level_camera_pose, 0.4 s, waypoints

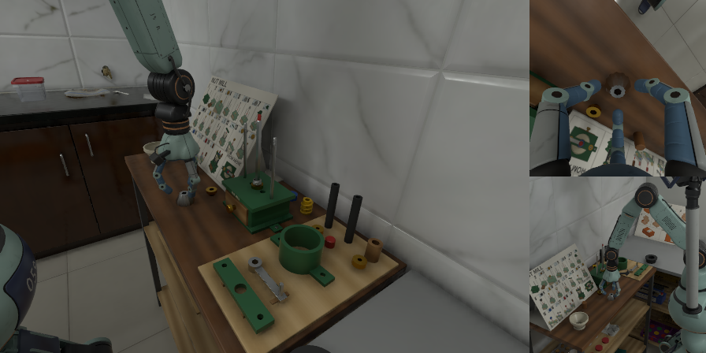R -196 348 610, 1 100 0, -71 0 70, 55, tips 0 -36 146, 31 18 147, -31 18 146. Base. Camera 394, 2 45 89, 100 -4 0
R451587402501600500429500570055t500500500i500500500m500500500 B500500500

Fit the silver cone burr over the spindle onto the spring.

R451595402501600500431500572056i501500500
